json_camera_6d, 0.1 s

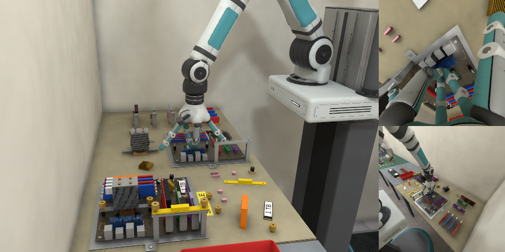R 14 62 1116, -2 93 38, -17 -37 91, 0, tips 0 -3 145, 110 -36 132, 5 4 149, -6 4 148, -109 -35 133. Base. Camera 1332, 1 -93 -38
{"arm": {"position": [0.014, 0.062, 1.116], "rotation": [-0.986, 0.047, -0.160, -0.166, -0.373, 0.913], "gripper": 0.000, "thumb": [0.000, -0.003, 0.145], "index": [0.110, -0.036, 0.132], "middle": [0.005, 0.004, 0.149], "ring": [-0.006, 0.004, 0.148], "little": [-0.109, -0.035, 0.133]}, "base": [0.000, 0.000, 0.000]}

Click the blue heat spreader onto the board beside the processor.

{"arm": {"position": [0.014, 0.069, 1.119], "rotation": [-0.986, 0.047, -0.160, -0.166, -0.373, 0.913], "gripper": 0.015, "thumb": [0.000, 0.012, 0.133], "index": [0.102, -0.033, 0.138], "middle": [-0.009, -0.012, 0.136], "ring": [0.007, -0.010, 0.134], "little": [-0.100, -0.032, 0.140]}, "base": [0.000, 0.000, 0.000]}
